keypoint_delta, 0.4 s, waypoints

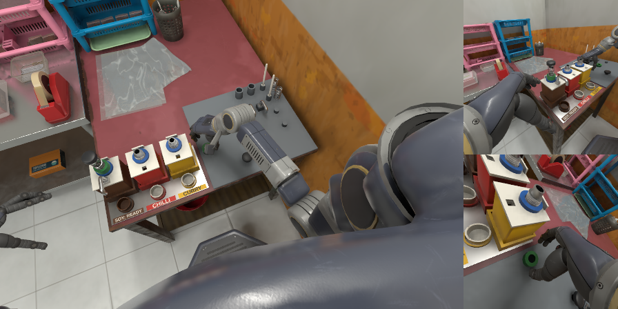R -90 698 386, -1 100 -1, -86 0 51, 64, tips 15 7 125, 24 86 126, 6 87 125, -10 40 66, -21 40 60. L -463 572 95, 55 79 26, 8 26 -96, 96, tips 15 12 123, 21 -106 124, 4 -106 125, -13 -107 122, -28 -104 102. Base. Head -22 64. Camera 763, 0 90 44, 100 0 0

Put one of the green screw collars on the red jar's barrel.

R500509499497500503505500499t500500500m500499500l500500500 L500500500 B500500500
